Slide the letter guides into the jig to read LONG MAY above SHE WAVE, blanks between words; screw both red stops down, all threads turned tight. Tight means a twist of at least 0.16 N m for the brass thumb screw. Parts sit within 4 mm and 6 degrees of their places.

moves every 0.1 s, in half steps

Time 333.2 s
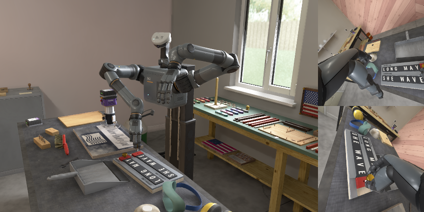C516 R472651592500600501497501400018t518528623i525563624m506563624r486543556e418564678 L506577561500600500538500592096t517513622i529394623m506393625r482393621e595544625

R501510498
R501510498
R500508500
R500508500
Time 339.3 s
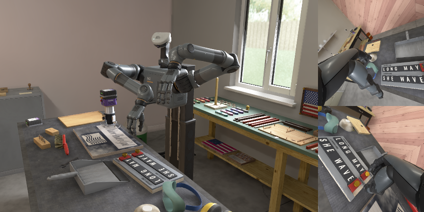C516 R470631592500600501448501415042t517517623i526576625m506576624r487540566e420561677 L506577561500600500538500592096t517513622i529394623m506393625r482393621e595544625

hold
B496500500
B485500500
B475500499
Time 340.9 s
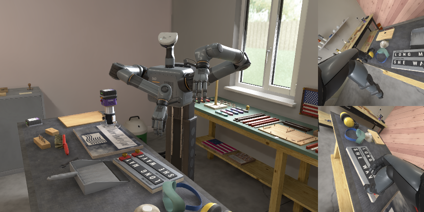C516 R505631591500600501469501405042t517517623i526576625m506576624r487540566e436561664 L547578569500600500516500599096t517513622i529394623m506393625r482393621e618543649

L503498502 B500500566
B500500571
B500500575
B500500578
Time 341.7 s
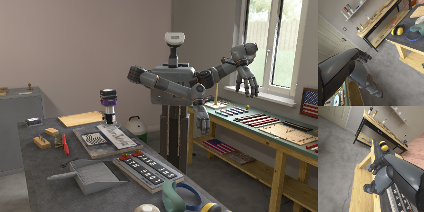C516 R563631596500600501514501401042t517517623i526576625m506576624r487540566e467561631 L610577595500600500471500596096t517513622i529394623m506393625r482393621e637543697

B500500587
L499500502 B500500587
B500500586
R499498502 B501500584
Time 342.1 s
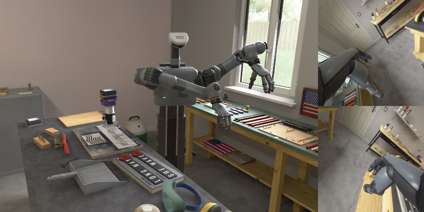C516 R592631610500600501538501408042t517517623i526576625m506576624r487540566e490561620 L638577621500600500447500585096t517513622i529394623m506393625r482393621e638543727

B501500582
B500500580
B500500576
B500500572
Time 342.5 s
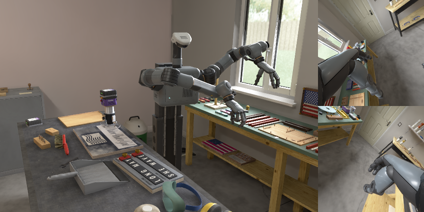C516 R612631626499600501557501418042t517517623i526576625m506576624r487540566e514561615 L655578646500600500431500572096t517513622i529394623m506393625r482393621e632543753

B500500568
R498500499 B500500563
B500500558
B500500552
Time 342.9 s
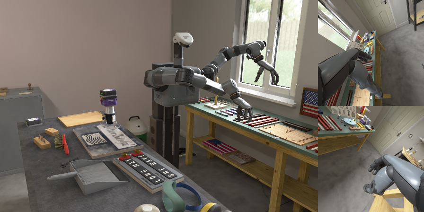C516 R629631647499600501573501431042t517517623i526576625m506576624r487540566e533561615 L667577676500600500417500556096t517513622i529394623m506393625r482393621e623543773

R498500499 L498498499 B500500546
L498498496 B500500540
L498500496 B500500533
R499500497 B500500526
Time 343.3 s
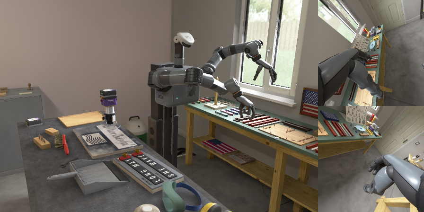C516 R636631660499600500580501440042t517517623i526576625m506576624r487540566e546561617 L670577692500600500411500546096t517513622i529394623m506393625r482393621e616543785

B500500519
B500500512
R497500498 L499500497 B501500505
B505500501
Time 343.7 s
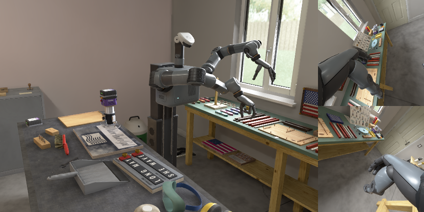C516 R637631663499600500582501443042t517517623i526576625m506576624r487540566e550561617 L671577697500600500410500544096t517513622i529394623m506393625r482393621e613543789

R499500497 B514500499
L501500496 B525500499
B535500499
B545500500
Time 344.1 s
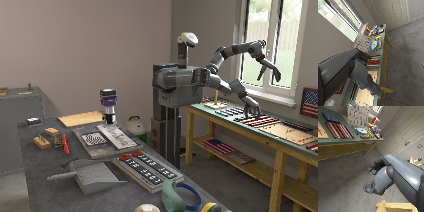C516 R643630656500600500582500442042t517517623i526576625m506576624r487540566e555561610 L676577689501600500410501544096t517513622i529394623m506393625r482393621e619543781

B553500500
B559500500
B564500499
B567500499
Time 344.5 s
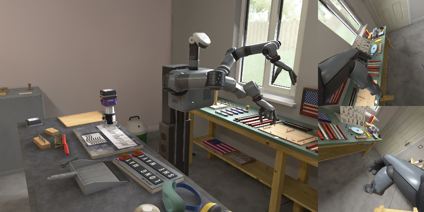C516 R661631633500600500582501442042t517517623i526576625m506576624r487540566e571561591 L694577666500600500410500544096t517513622i529394623m506393625r482393621e635543762

B568500499
B567500499
B565500499
B561500499
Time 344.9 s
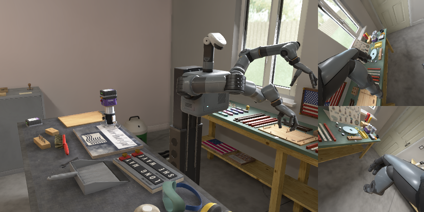C516 R677631612499600501582501442042t517517623i526576625m506576624r487540566e588561568 L710578646500600500410500544096t517513622i529394623m506393625r482393621e653543739

B555500499
B547500499
B538500499
B528500500
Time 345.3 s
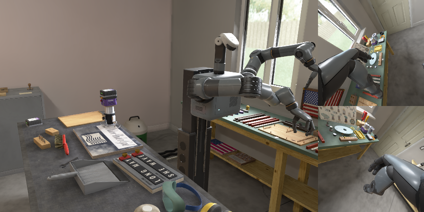C516 R691631594499600501581501442042t517517623i526576625m506576624r487540566e601561551 L724578627500600501410500545096t517513622i529394623m506393625r482393621e666543722

B518500500
B508500500
B501500496
B499500490
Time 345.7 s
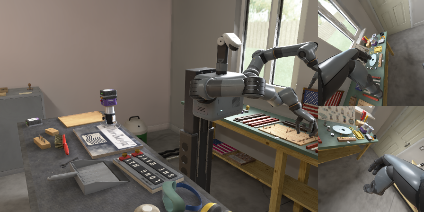C516 R692631592499600501581501441042t517517623i526576625m506576624r487540566e604561548 L726577625500600500411500545096t517513622i529394623m506393625r482393621e669543718

B499500481
B500500472
R500502493 L501502491 B500500465
B501500459
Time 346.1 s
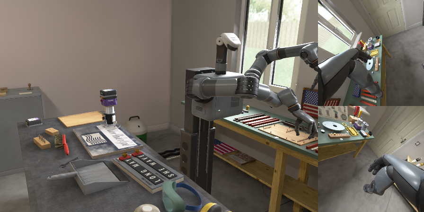C516 R687631582499600501576501435042t517517623i526576625m506576624r487540566e596561546 L723578612500600500415500552096t517513622i529394623m506393625r482393621e674543712

B500500453
B500500447
R497498501 B500500441
L498498499 B500500436
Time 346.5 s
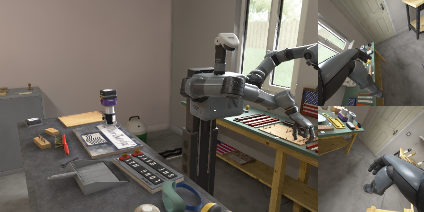C516 R675631566500600501564501423042t517517623i526576625m506576624r487540566e581561544 L716577589500600500424500565096t517513622i529394623m506393625r482393621e683544696

B500500431
B500500427
B500500423
L497500501 B500500420
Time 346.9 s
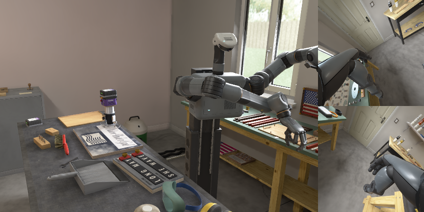C516 R655631546500600501546501411042t517517623i526576625m506576624r487540566e559561546 L700577560500600500441500580096t517513622i529394623m506393625r482393621e691544672

B500500417
B500500415
R498500499 B500500414
B500500414
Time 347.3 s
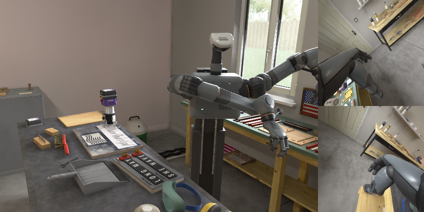C516 R627631530500600501522501403042t517517623i526576625m506576624r487540566e535561554 L675578533500600500462500593096t517513622i529394623m506393625r482393621e694544644

B500500414
L499498502 B500500415
B500500417
B500500419
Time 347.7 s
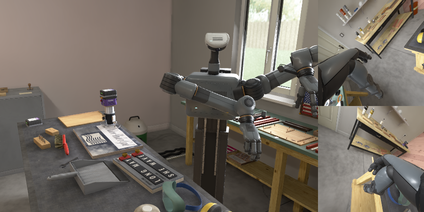C516 R597631522500600501498501400042t517517623i526576625m506576624r487540566e513561568 L644577513500600500487500599096t517513622i529394623m506393625r482393621e690544615

B500500422
B500500426
B500500431
B500500436
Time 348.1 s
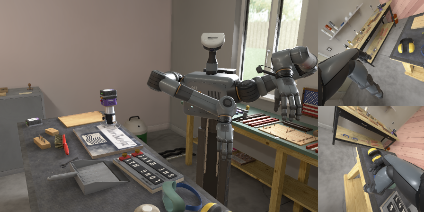C516 R573631521500600501479501402042t517517623i526576625m506576624r487540566e497561585 L617577503500600500506500600096t517513622i529394623m506393625r482393621e680544591

B500500441
R502500501 B500500447
L502500501 B500500454
B500500461
